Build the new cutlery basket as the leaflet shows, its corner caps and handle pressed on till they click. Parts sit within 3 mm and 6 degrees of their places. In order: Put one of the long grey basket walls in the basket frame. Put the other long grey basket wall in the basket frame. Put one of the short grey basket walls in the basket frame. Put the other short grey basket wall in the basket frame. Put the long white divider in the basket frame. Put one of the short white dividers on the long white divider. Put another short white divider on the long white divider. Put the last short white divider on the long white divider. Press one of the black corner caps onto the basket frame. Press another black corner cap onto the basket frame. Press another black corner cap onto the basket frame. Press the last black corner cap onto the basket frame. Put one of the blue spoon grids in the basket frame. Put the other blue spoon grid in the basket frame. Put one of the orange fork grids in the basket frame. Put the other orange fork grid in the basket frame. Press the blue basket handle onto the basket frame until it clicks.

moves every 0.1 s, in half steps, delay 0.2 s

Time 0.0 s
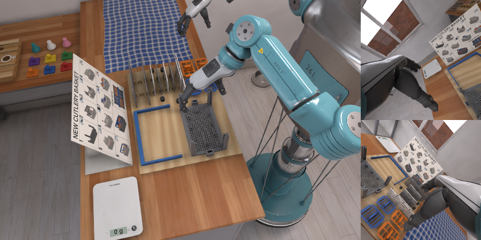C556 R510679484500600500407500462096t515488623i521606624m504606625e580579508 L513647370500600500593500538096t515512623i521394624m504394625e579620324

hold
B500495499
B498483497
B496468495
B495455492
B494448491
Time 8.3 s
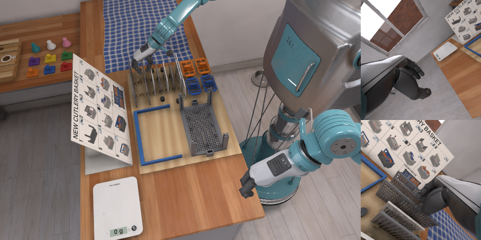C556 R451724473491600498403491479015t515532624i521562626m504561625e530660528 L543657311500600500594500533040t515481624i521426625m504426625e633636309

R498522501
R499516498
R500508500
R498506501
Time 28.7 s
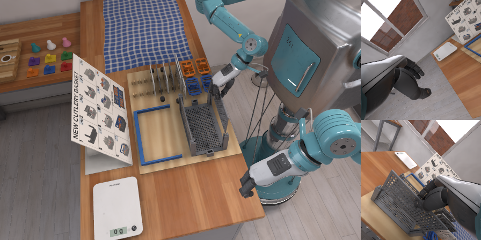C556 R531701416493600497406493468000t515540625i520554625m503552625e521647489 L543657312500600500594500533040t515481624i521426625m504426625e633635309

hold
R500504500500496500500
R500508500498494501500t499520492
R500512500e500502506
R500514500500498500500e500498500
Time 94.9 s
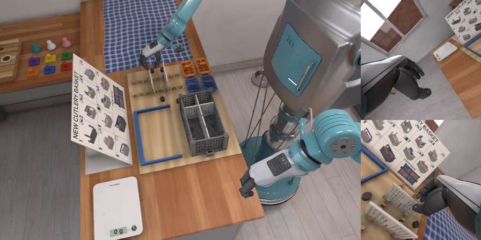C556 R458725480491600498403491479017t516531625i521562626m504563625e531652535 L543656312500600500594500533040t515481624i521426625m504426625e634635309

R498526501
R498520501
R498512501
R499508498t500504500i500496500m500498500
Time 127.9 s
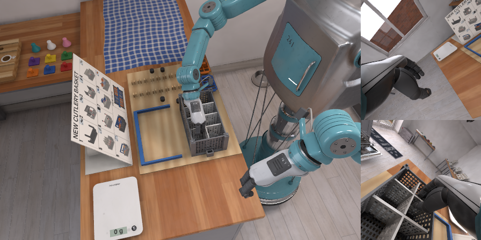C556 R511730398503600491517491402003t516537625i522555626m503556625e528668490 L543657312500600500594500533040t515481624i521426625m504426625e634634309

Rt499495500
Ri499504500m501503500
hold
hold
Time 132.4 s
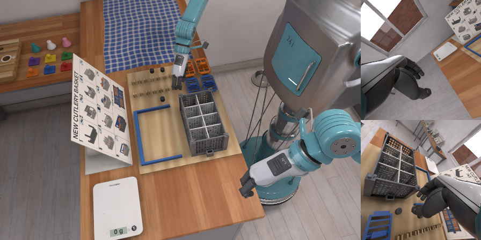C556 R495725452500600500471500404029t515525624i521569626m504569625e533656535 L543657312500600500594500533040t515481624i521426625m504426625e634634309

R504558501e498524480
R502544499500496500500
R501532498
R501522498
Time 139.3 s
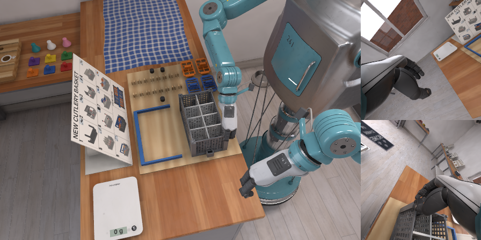C556 R538722387500600500494500400012t516533624i522559625m504561625e527663481 L543657312500600500594500533040t515481624i521426625m504426625e634634309

R500514500
R501516502m500494498
R501516502
R501518502
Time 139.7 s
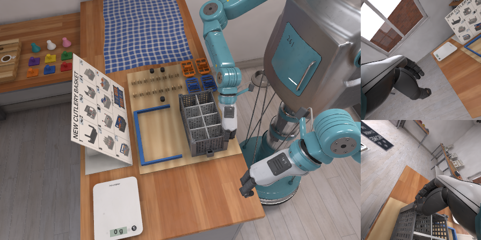C556 R538723387500600499494499400012t515532624i522557625m504560625e527664481 L543656312500600500594500533040t515481624i521426625m504426625e634634309

hold
hold
R499508502
R501502502
R500502500
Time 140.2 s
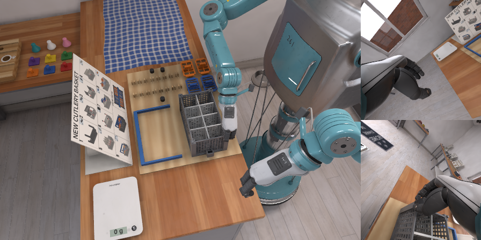C556 R538723387500600499494499400012t515532624i521557625m503560624e527664481 L543657312500600500594500533040t515481624i521426625m504426625e634634309

hold
hold
R500500500
hold
hold
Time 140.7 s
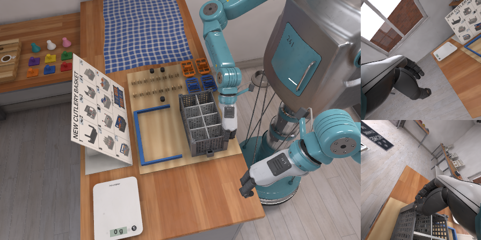C556 R538722387500600500494500400012t515532624i522557625m503560625e527663481 L543657311500600500594500533040t515481624i521426625m504426625e634634309

hold
Rt501512497i499493498m501497499
Rt500502500i500499500m500499500
Rt500499500i500501500m500501500
Rt500499500i500501500m500501500
Rt500499500i500502500m500502500
Rt500498500m500503500
Rt500493500i500509500m500507500
Rt500494500m500507500
Rt500497500m501504500
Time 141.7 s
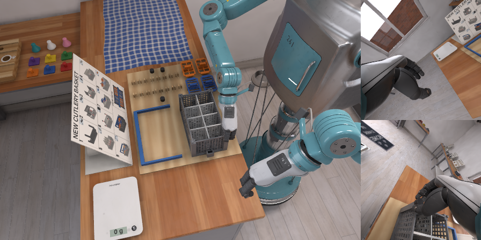C556 R538723387500600500494500400019t515528625i522561626m503564625e527663481 L543657312500600500594500533040t515481624i521426625m504426625e634634309

hold
R500494500t500501500
R500476500
R491464513
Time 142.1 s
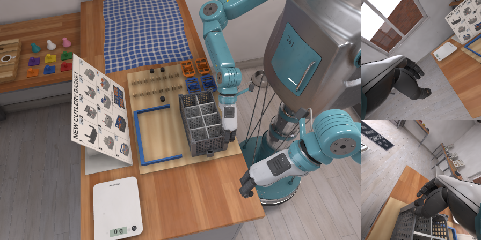C556 R538722387500600500494500400030t515524625i522569626m504569625e527663481 L543657312500600500594500533040t515481624i521426625m504426625e634634309

R474462541
R457470568500504500500
R448482588
R442492596502506499500
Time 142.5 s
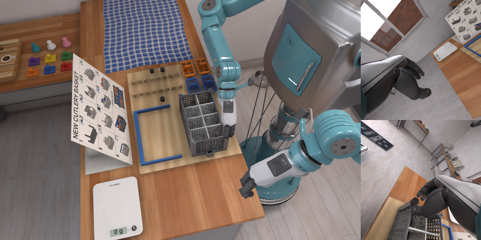C556 R535715392500600500494500400029t515525625i522569626m504569625e524659490 L543657311500600500594500533040t515481624i521426625m504426625e634634309

R442496596502506499500e497478592
R442498594500508500500e503478591
R442498594500508500500
R442500596502508499500
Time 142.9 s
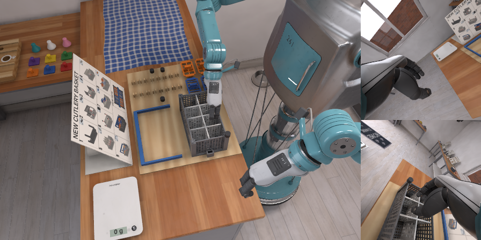C556 R523713412500600500489500401029t515525625i522569626m504569625e523655510 L543657312500600500594500533040t515481624i521426625m504426625e634634309

R442498596502508499500
R440500596500508500500
R440502596500510500500
R442502596502510499500
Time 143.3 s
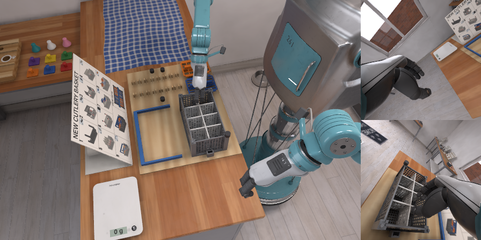C556 R510713432499600500483500401029t515525625i522569626m504569625e528652528 L543657312500600500594500533040t515481624i521426625m504426625e634634309

R442502596502510499500e526480553
R442504596500510500500
R442506596500508500500
R442512594500508500500
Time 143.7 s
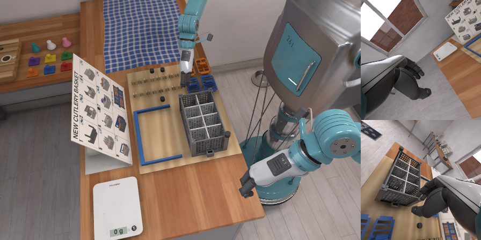C556 R498713453500600500476500403029t515525625i522569626m504569625e534649540 L543657312500600500594500533040t515481624i521426625m504426625e634634309

R442516594500508500500
R442520594500510500500
R444526593502508499500
R445536591502508499500
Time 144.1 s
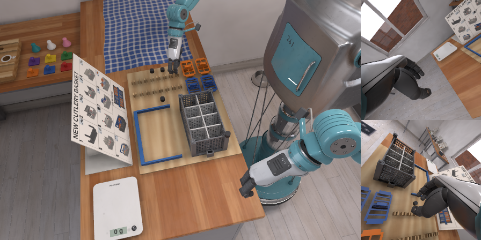C556 R486716473500600500470499405029t515525625i522569626m504569625e539650546 L543657312500600500594500533040t515481624i521426625m504426625e634634309

R448548586500508500500
R453560576500506500500
R463568559501504502500e488530474
R474570541502504501500
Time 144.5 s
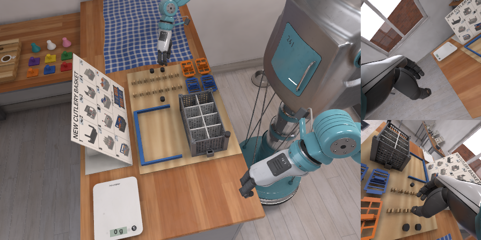C556 R474725492500600499464500407029t515525625i522569626m504569625e539655545 L543657312500600500594500533040t515481624i521426625m504426625e634634309

R486562525
R493550512500502500500
R497534505
R498522501
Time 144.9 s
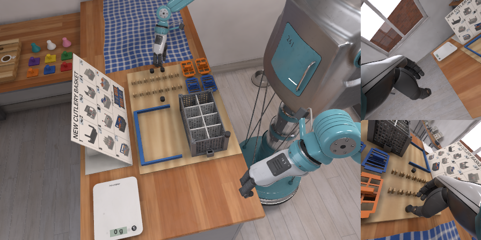C556 R469738499500600500462500407029t515525625i522569626m504569625e537661539 L543657311500600500594500533040t515481624i521426625m504426625e634634309

R500514500
R500508500
hold
hold
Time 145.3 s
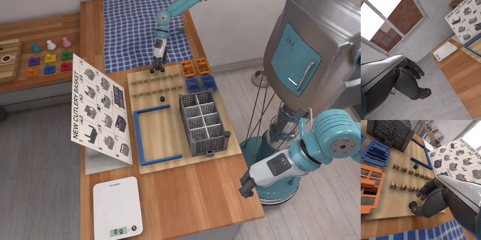C556 R469743500500600500462500407029t515525625i522569626m504569625e537663537 L543657312500600500594500533040t515481624i521426625m504426625e634634309

R500500500
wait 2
R501512502501502502500
R501522502
R501524502
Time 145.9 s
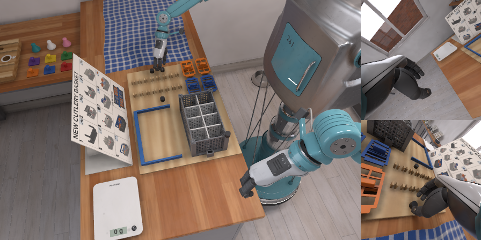C556 R469744500500600500462500408029t515525625i522569626m504569625e537664537 L543657312500600500594500533040t515481624i521426625m504426625e634634309

R500518500
R500514500
R500508500t500503500i499495500m500498500
R500504500t500506500i499493500m500495500
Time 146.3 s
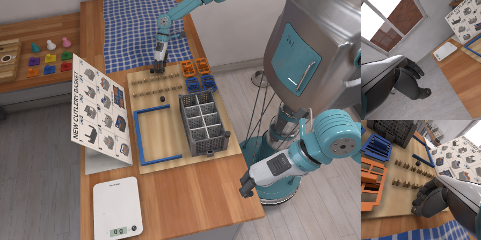C556 R469748500499600500461500408029t515525625i522569626m504569625e537667535 L543657312500600500594500533040t515481624i521426625m504426625e634634309

Ri500493499
Rt500505500i500493499m500495500
Rt500505500i500494500m500495500
Rt500500499i500499500m500495500
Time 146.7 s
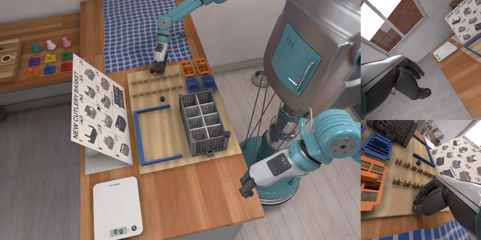C556 R469748500499600500461500408018t515530625i521562625m504564625e537667535 L543657312500600500594500533040t515481624i521426625m504426625e634634309

Rt500499499i500500499m500498500
Rt501507498i500495498
Rt501513497i500493498m500499499
hold
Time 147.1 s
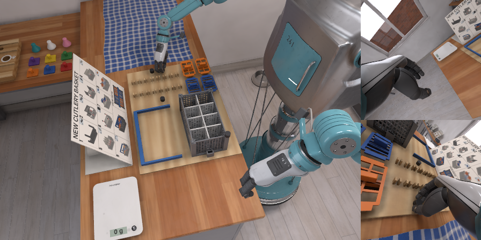C556 R469748500499600500461500408017t515529624i521561625m504561626e537667535 L543657312500600500594500533040t515481624i521426625m504426625e634634309

R500496500t500510498m500498499
R500482500i499493498m500497498
R501462498502494499500t501509498i499492498
R510436491500482500500
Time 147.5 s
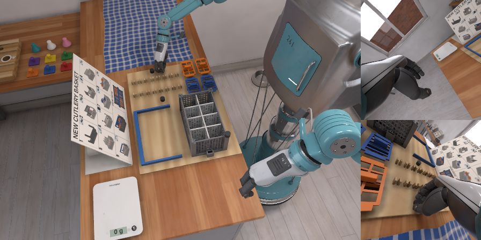C556 R469747500499600500461500408015t515531624i522560626m504562625e537666536 L543657311500600500594500533040t515481624i521426625m504426625e634634309

R520418482500470500500t501510497e498454530
R534414467500458500500t501511497m500497499e496454524
R549422453499450498500t501512497i499492497m500496499e498462515
R560438441499444498500t502513497i499491497
